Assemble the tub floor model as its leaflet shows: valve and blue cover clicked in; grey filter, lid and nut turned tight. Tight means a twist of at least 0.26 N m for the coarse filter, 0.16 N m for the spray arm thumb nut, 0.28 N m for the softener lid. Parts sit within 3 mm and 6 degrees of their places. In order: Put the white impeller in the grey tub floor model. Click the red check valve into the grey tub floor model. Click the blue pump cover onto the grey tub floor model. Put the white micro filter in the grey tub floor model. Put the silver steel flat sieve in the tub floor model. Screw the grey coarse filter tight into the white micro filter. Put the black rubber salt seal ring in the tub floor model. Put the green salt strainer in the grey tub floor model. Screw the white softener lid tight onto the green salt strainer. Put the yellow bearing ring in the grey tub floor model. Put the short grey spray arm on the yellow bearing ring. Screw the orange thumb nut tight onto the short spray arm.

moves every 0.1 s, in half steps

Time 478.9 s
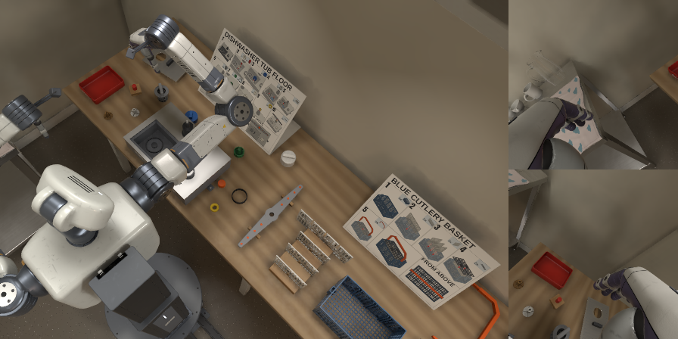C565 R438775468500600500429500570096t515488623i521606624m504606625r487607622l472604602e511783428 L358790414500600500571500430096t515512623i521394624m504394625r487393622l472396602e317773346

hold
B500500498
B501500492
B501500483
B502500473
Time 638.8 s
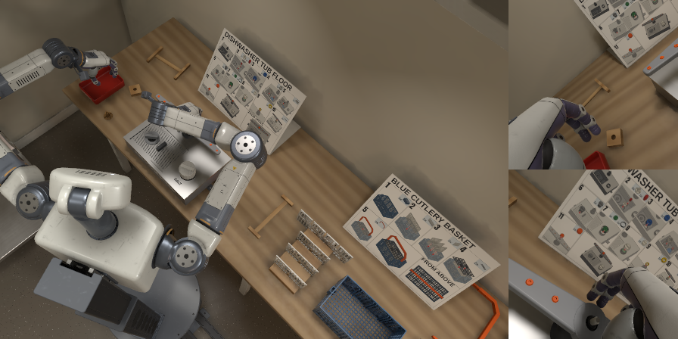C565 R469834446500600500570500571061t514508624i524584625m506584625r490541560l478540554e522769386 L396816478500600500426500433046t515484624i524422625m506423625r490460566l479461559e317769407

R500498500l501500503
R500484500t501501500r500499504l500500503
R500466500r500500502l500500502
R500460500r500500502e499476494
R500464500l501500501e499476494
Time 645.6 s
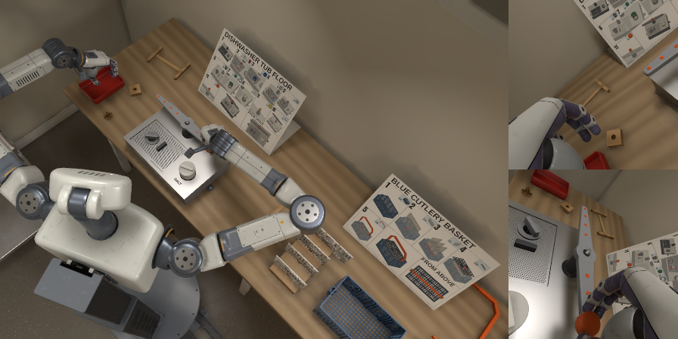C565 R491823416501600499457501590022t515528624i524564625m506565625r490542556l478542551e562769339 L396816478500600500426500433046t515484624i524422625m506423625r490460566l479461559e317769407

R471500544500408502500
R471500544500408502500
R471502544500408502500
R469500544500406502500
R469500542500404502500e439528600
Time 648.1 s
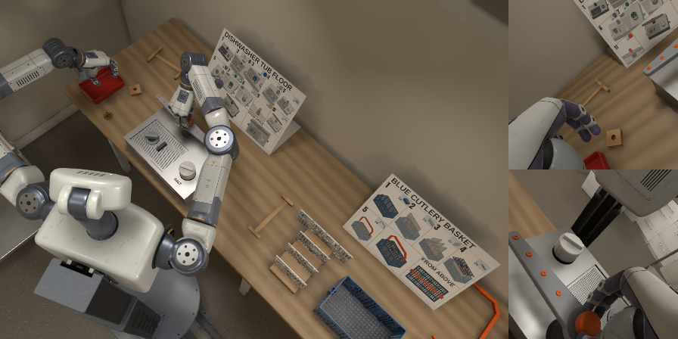C565 R470828446500600500459500409021t515528624i524563625m506564625r490542556l478542551e503779395 L396816478500600500426500433046t515484624i524422625m506423625r490460566l479461559e317769407

hold
R500504500500524500500
R500504500500554500500
R500506500500584502500e591498469
R500506502500604502500
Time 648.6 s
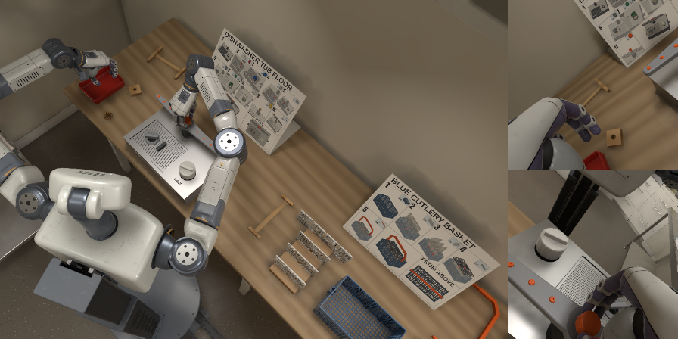C565 R470828445501600500433501426021t515528624i524563625m506564625r490542556l478542551e512779392 L396816478500600500426500433046t515484624i524422625m506423625r490460566l479461559e317769407

R500506502500616502500e618488442
R500504502500618502500
R500504502500620502500e599468430
R500506502500618502500t503518495i498491497m500491497r499501499
R500504502502612502500e550432442
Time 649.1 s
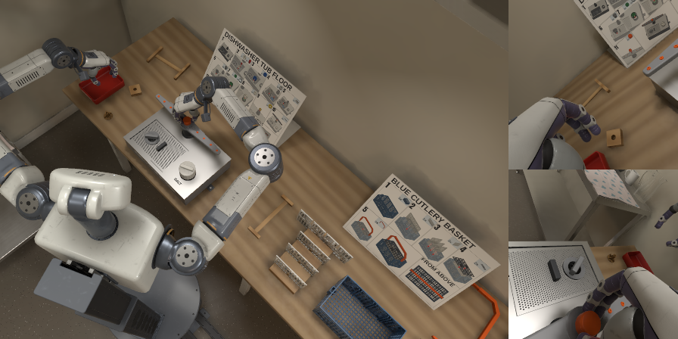C565 R469828445501600499401501517021t515528624i524563625m506565625r490542556l478542551e537772377 L396816478500600500426500433046t515484624i524422625m506423625r490460566l479461559e317769407

R500504502502600502500
R500504502502592502500e488394467
R498504502500582502500
R498504500500574500500e416364488
R498504500500568500500
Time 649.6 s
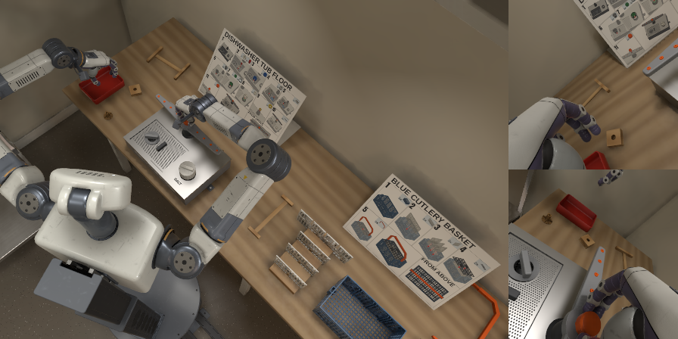C565 R469829445500600500441500580021t515527624i523563625m507564625r490543556l478542551e532746370 L396816478500600500426500433046t515484624i524422625m506423625r490460566l479461559e317769407

R500504502500560500500e352372493
R500502500500552500500e371410495
R502502500500548498500e409450496
R502502502500548500500e444476500
R502502502500554500500e466492506
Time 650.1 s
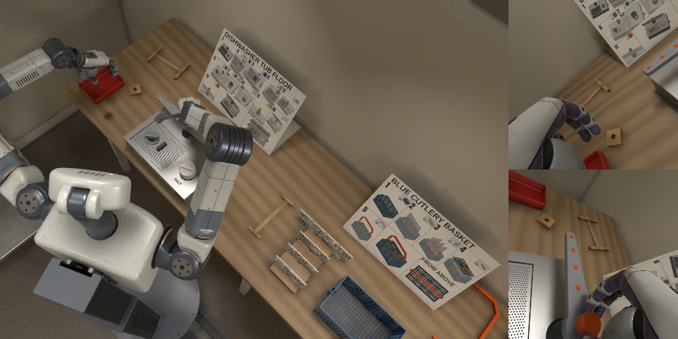C565 R469829446500600499483500598021t514528624i523563625m507564625r490543556l478542551e507727368 L395816478500600500426500433046t515484624i524422625m506423625r490460566l479461559e317769407

R500504500500576500500e486512518
R500504502502602498500e500534534
R500504502502614498500e504556552
R500502502500618500500e501576564
R500502502500618500500e496592569
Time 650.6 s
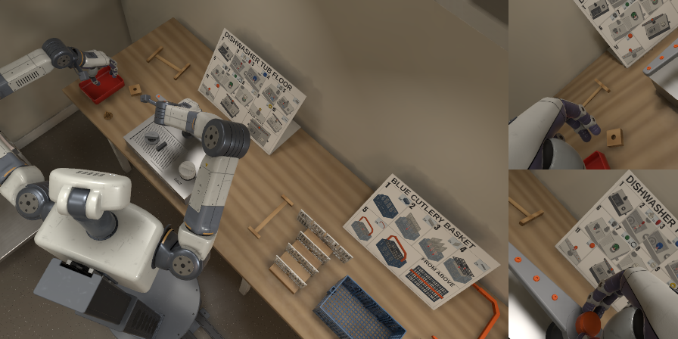C565 R469829446500600501561500580021t515528624i523563625m507564625r490543556l478542551e506736377 L396816478500600500426500433046t515484624i524422625m506423625r490460566l479461559e317769407

R500502502500620500500e490606570
R500502502500618500500e481610565
R500502500498618500500t504519494e477620559
R500502500498616500500e474622549
R500504500498614500500
